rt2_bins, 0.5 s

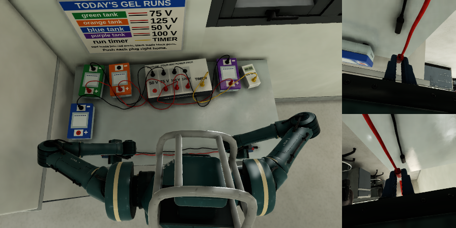R 222 -351 69, 0 -70 -72, 100 0 0, 12. L 218 380 69, -1 70 -71, -100 -2 -1, 12. Base. Camera 60 59 1193, 30 -1 -95, -3 -100 0

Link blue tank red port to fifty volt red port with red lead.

0 169 157 178 179 105 98 255 162 135 167 87 93 170 255 128 128 128
